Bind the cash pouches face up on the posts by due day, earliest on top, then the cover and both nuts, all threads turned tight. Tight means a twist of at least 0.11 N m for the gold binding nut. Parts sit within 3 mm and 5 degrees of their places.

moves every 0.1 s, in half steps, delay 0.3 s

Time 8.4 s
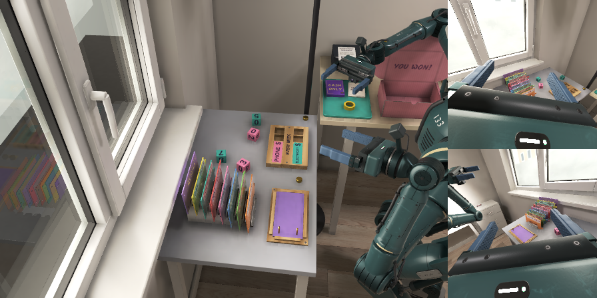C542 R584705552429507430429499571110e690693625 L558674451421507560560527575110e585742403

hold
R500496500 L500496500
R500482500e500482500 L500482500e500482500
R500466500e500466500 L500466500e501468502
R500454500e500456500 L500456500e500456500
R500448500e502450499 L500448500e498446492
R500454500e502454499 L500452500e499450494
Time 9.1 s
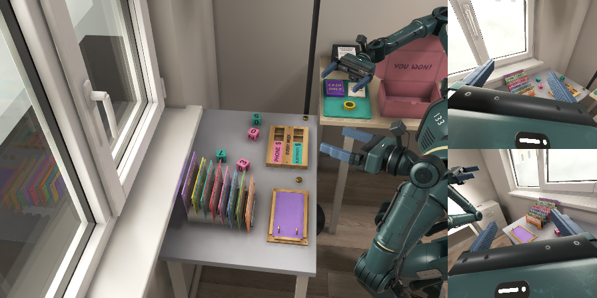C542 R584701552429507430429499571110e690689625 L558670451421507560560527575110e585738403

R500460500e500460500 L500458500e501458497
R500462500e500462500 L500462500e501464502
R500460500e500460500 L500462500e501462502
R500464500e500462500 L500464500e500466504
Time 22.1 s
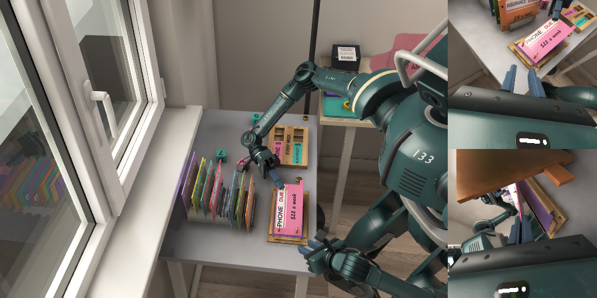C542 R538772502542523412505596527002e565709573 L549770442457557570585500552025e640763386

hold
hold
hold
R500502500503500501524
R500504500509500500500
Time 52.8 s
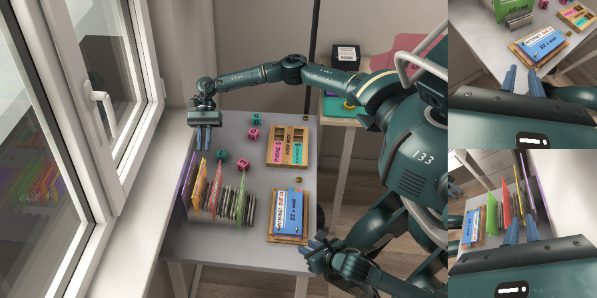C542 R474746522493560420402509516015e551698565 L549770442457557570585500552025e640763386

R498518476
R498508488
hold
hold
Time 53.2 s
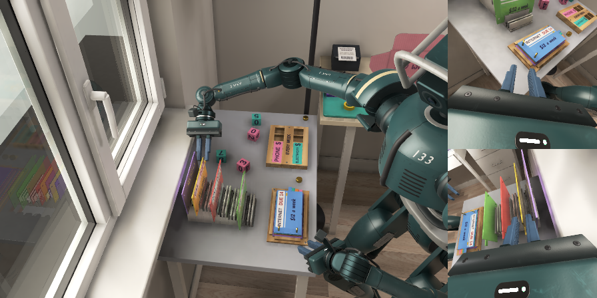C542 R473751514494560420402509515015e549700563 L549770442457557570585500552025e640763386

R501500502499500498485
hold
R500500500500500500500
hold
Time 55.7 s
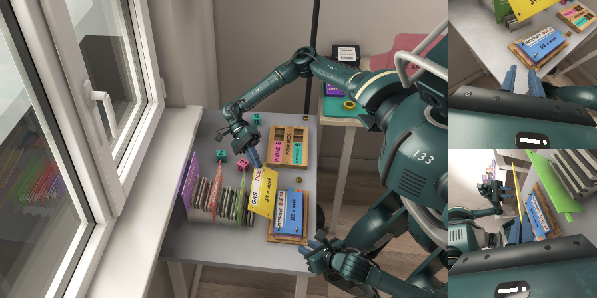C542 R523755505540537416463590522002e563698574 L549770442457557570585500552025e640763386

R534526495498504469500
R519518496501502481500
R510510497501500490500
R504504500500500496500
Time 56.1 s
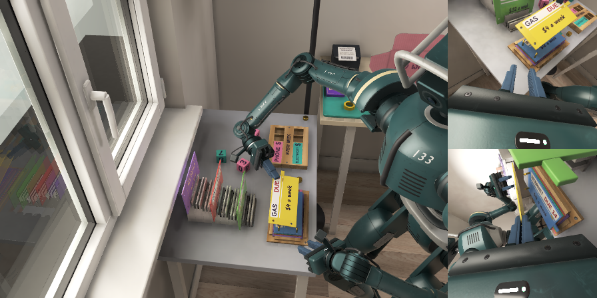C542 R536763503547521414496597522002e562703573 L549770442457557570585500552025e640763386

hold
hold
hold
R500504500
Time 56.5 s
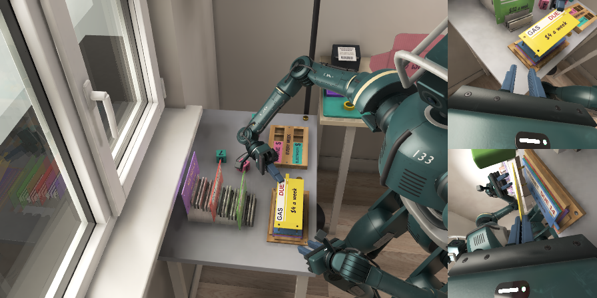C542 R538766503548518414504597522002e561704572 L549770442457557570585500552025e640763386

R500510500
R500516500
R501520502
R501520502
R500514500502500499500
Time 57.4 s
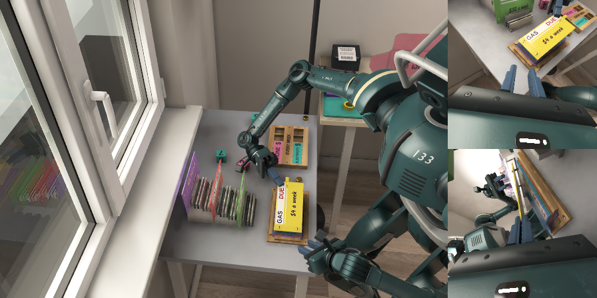C542 R538771503548518414504597523002e560706570 L549770442457557570585500552025e640763386

hold
hold
hold
R500500500502500499524
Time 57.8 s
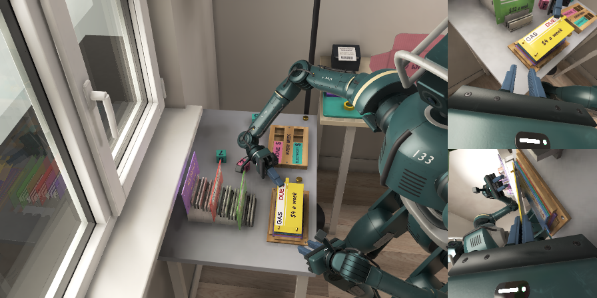C542 R538771503547519414503597523012e560706570 L549770442457557570585500552025e640763386

R500502500506500499500
R499504498512500498500
R499506498523500496500
R499508498534500495500e502472508
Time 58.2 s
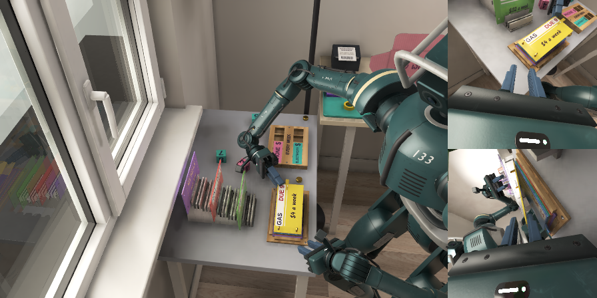C542 R538771503547519414504597524029e560706571 L549770442457557570585500552025e640763386

R500510500538500494500e498470505
R500510504538500494500
R501508518532500496500
R502504531520500498500
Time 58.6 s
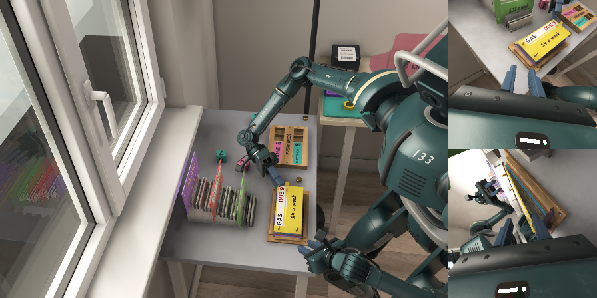C542 R538772502548535420507590543040e560701572 L549770442457557570585500552025e640763386

R499498539507498505500
R495494544499496514475
R488492536495492528500
R483490526492488539500
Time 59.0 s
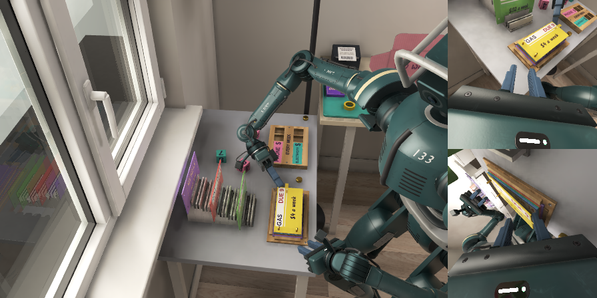C542 R538774507549549428508580560040e562698574 L549770442457557570585500552025e640763386

R476486518489488545500
R470484517488486548500
R467482514487486551500
R466480513487486551500
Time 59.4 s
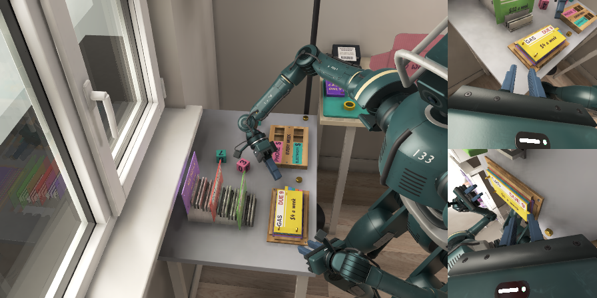C542 R535772514542556429485582556015e568695578 L549770442457557570585500552025e640763386

R463480512488486548500
R460480511488486548500
R462480510489486550500
R461478508487486551500
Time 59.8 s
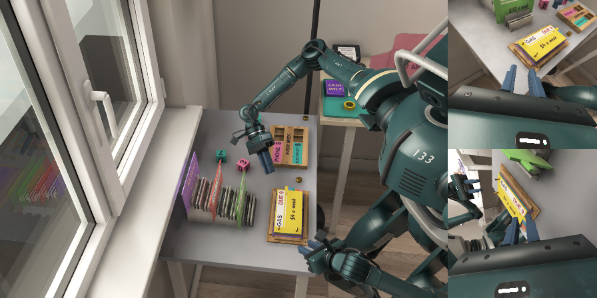C542 R528767518526563427449574545015e572692580 L549770442457557570585500552025e640763386

R462480506486486549500
R461482504488488548500
R463482503489488550500
R466484501489486550500
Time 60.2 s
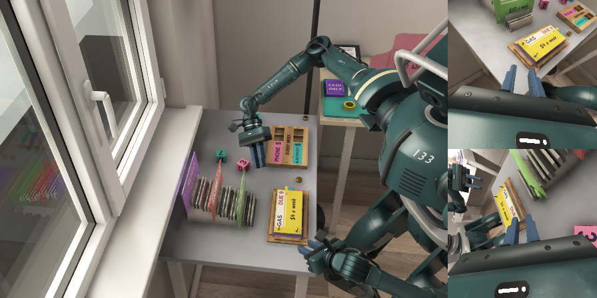C542 R519763520511562423421552531015e575691582 L549770442457557570585500552025e640763386

R471490493490488543500
R474496487491492533500
R481498488495494519500
R490500490498496508500
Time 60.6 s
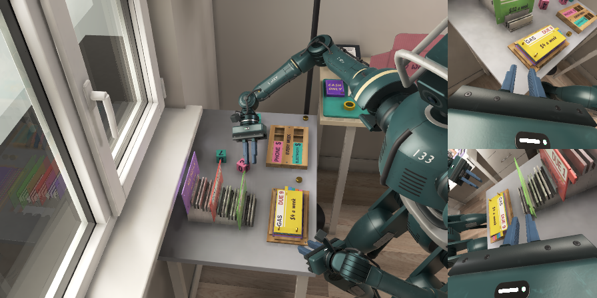C542 R511759520496557418404522519015e576691582 L549770442457557570585500552025e640763386

R494502494
hold
hold
hold
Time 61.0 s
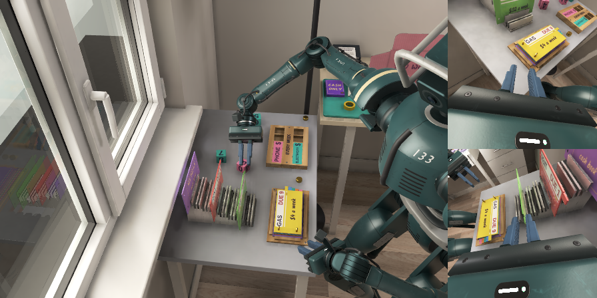C542 R507759517493553415402510515015e574692581 L549770442457557570585500552025e640763386

hold
R500506491
R501512481501502502500
R498520469
R496524461
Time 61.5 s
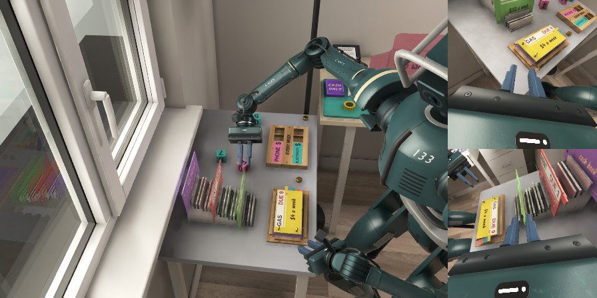C542 R507760517492553415402510515015e573692581 L549770442457557570585500552025e640763386

R495522464
R498516476
R500508488
hold
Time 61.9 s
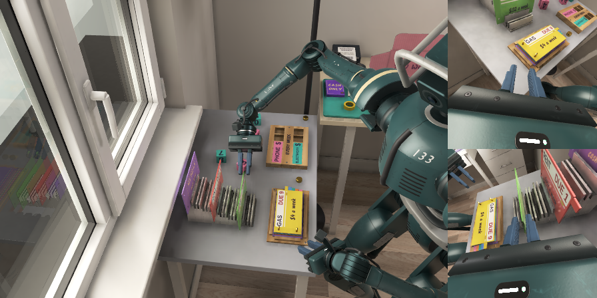C542 R507764509491553416402509516015e570694579 L549770442457557570585500552025e640763386

hold
R500500500500500500485
hold
hold
hold
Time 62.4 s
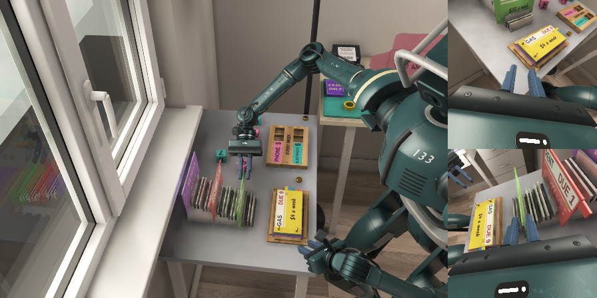C542 R507765508491553416402509516013e569695578 L549770442457557570585500552025e640763386

hold
hold
R498484501
R497466502502498499500
R495442503501498497500
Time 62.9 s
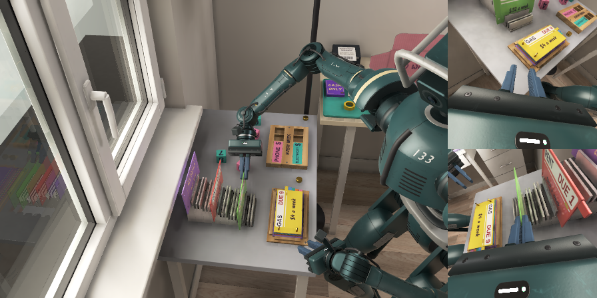C542 R507765508491553416402509516002e569695578 L549770442457557570585500552025e640763386

R496426500499500494500
R502434499499502482500
R507454501499504470500
R517478497498504460500
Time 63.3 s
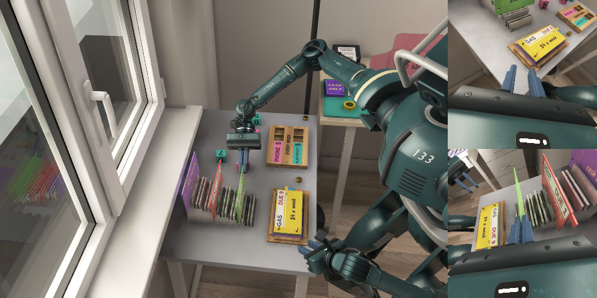C542 R506754508493554416402511515002e572692580 L549770442457557570585500552025e640763386

R525498495497504454500
R533510493497506449500
R540516493498506448500e485500494
R543520492499506450500
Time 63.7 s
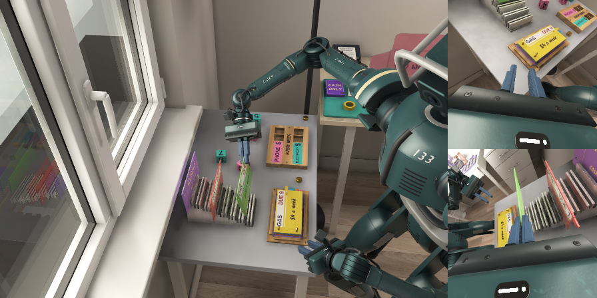C542 R509748507506553415410539518002e571691580 L549770442457557570585500552025e640763386

R545524491499506450500
R551530492498504448500
R550530490498506448500
R549530489498506448500
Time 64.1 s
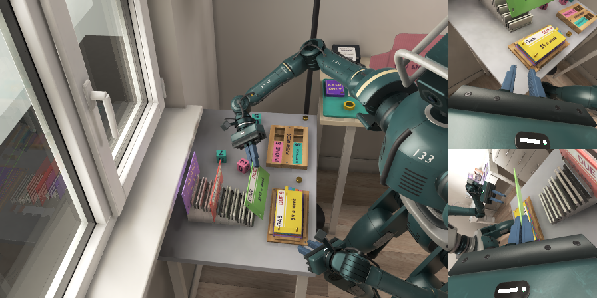C542 R519752506522547414433571521002e568692578 L549770442457557570585500552025e641763386

R546530492497506451500
R544530493497506451500
R540528493497504451500
R533524493499504457500e484516488
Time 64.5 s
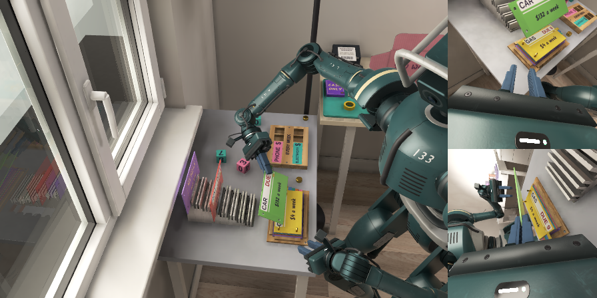C542 R529759504534534412466591523002e566696577 L549770442457557570585500552025e641763386

R525520495499504466500e481512488
R516514496499502478500e491510492
R508508498500500488500
R504504500
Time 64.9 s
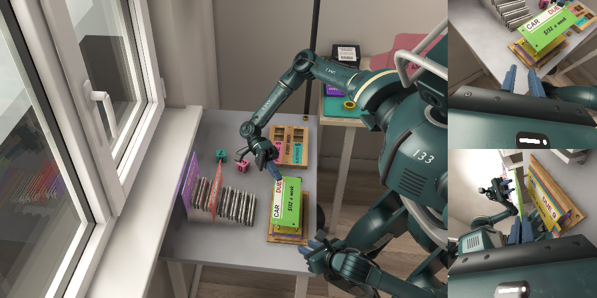C542 R537764502540521411499598522002e563700574 L549770442457557570585500552025e640763386

hold
hold
hold
R502506499500502500500
R502510499
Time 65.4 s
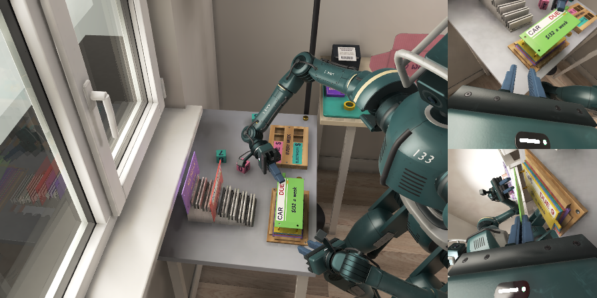C542 R538765502541519411504597522002e562701573 L549770442457557570585500552025e640763386

R502516499
R501520502
R501518502
R500514500
R498508501
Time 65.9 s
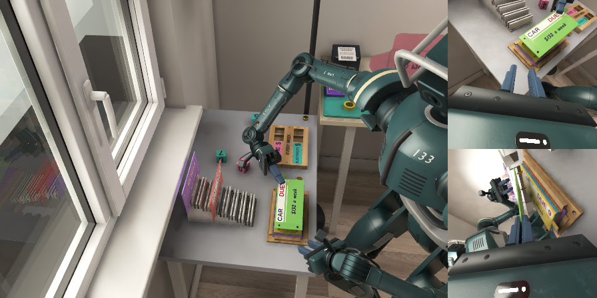C542 R538768502540519410504597522002e562702572 L549770442457557570585500552025e640763386

hold
hold
hold
hold
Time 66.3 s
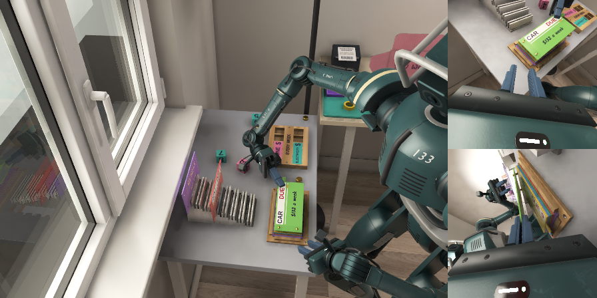C542 R538771502540519410504597522002e561703572 L549770442457557570585500552025e640763386

R501500502
hold
hold
R499500503500500500514
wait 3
R500500500504500500524
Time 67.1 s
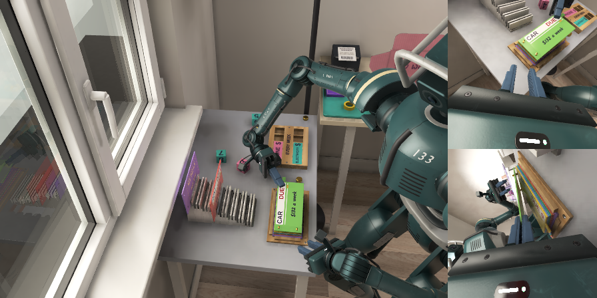C542 R538771502540519410504598522008e561703572 L549770442457557570585500552025e640763386

R501502497509500500500
R501504497519500496500
R499506498529500495500
R499506498538500494500
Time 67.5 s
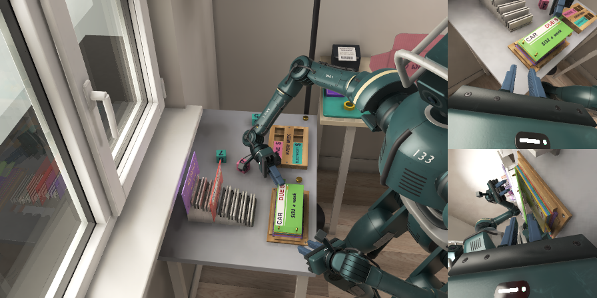C542 R538771503540521411504597524029e561702572 L549770442457557570585500552025e640763386

R500508500540500493500
R500508509534500495500
R500506525526500497500
R503502537515500498500
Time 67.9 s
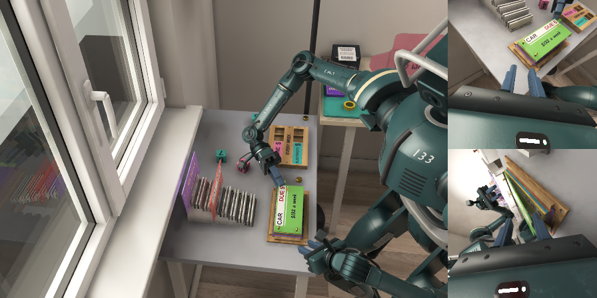C542 R538772502541539418507588546040e563698574 L549770442457557570585500552025e640763386

R504500548505500502500
R500498548500496512500
R493494541497492523500
R480490530494488533475
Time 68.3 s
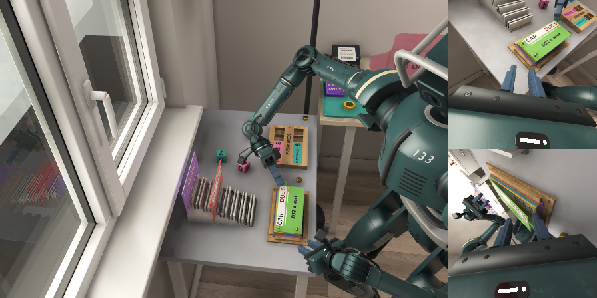C542 R539773508542552425509579560040e566695577 L549770442457557570585500552025e640763386

R467484523492484543500
R454476519491484549500
R443470516491484549500
R434468517491482549500
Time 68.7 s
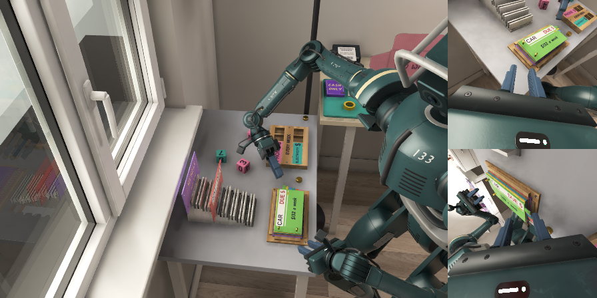C542 R536771516536557426489581557035e571693579 L549770442457557570585500552025e640763386

R426466515491482549500
R421464515491484549500
R420462513489484550500
R421462510491484549500
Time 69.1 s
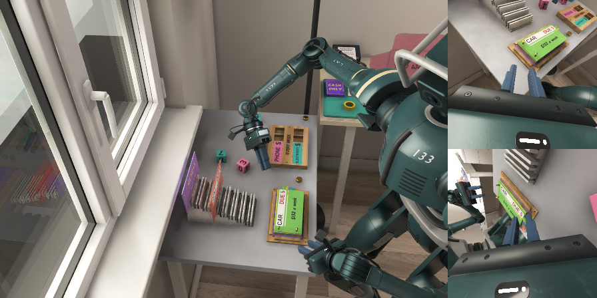C542 R522765520523563426452574547015e571692580 L549770442457557570585500552025e640763386

R422466508491484549500e473496488
R427470505491484549500
R433474499489484550500
R446482494490484547500
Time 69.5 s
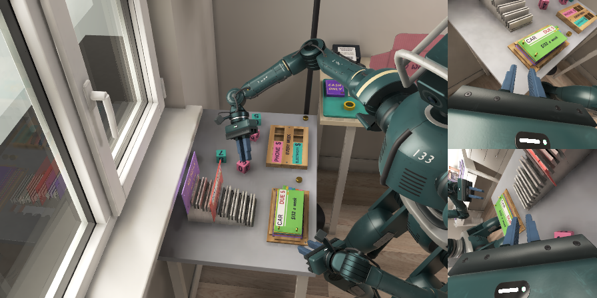C542 R505756523508563423422553535015e567691577 L549770442457557570585500552025e640763386

R456488491492486543500
R468494488494488533500
R483500491497494520500
R492500493499498510500
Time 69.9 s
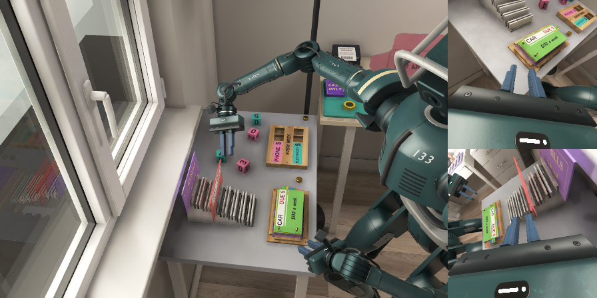C542 R491751522496558418405523521015e562693575 L549770442457557570585500552025e640763386

hold
hold
R500502500500500500500
hold
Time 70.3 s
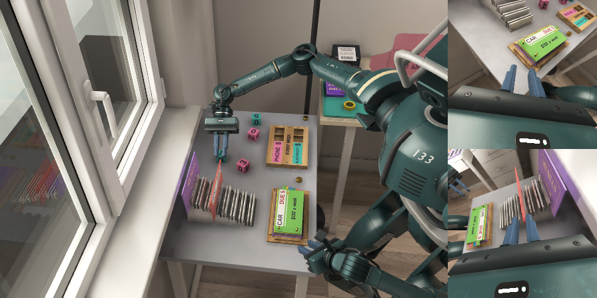C542 R487751521492555417402509516015e561693574 L549770442457557570585500552025e640763386

hold
R500506491
R500512479500498500500
R497520467
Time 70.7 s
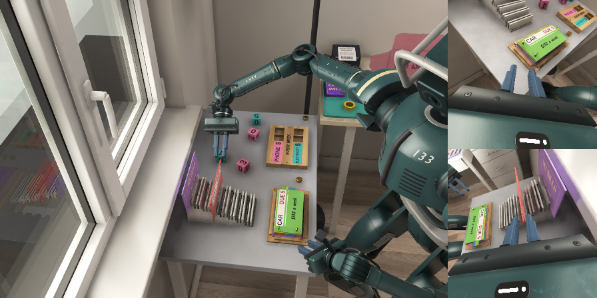C542 R487751521492555417402509516015e561693574 L549770442457557570585500552025e640763386

R496526461
R498524464
R498516476
R499506487498500501500
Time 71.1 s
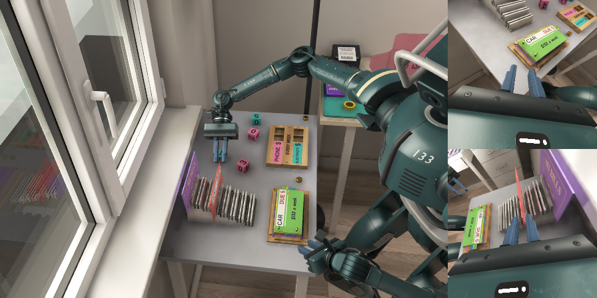C542 R487755514493555417402509515015e559695572 L549770442457557570585500552025e640763386

hold
hold
R498500501500500500485
hold
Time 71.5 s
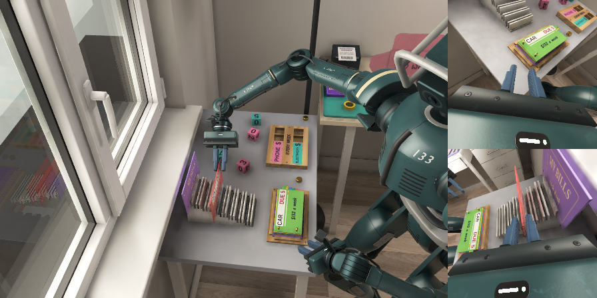C542 R487758511492554416402509515015e558696571 L549770442457557570585500552025e640763386

R500500500
hold
hold
hold
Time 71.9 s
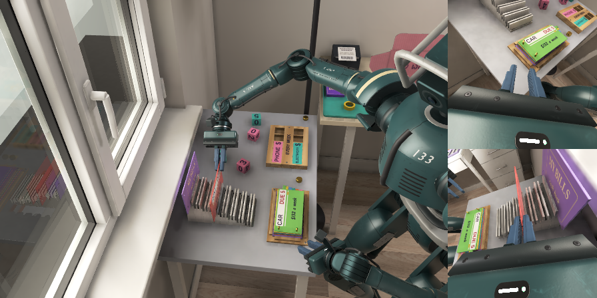C542 R486757511492554416402509515003e557696571 L549770442457557570585500552025e640763386

R501484502502500499500
R499466503
R497440502501500497500
R496428500500500491500
R504436500499502482500
